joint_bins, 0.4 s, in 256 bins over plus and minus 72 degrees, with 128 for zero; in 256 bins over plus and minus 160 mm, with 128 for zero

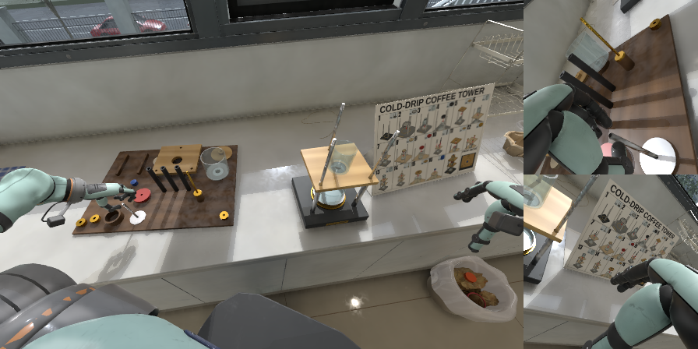R joints 64 84 -44 143 95 -99 107, 398 -225 1053, 0 0 -100, 100 0 0, 81, tips 13 -10 103, 18 89 104, 3 90 105. L joints -41 65 32 98 129 -63 -47, 255 554 868, 5 -4 -100, -86 50 -7, 11, tips 14 -23 91, 14 -56 92, 5 -37 63. Torso joints 260. Base. Head 22 45. Camera 121 32 1382, 58 27 -77, 37 -93 -4

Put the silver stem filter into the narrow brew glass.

128 128 128 128 128 128 128 255 128 128 128 128 128 128 128 128 128 129 128 127 127 128 128 127 21 129 123 128 129 132 128 128 128 128 128 128 128 128 128 128
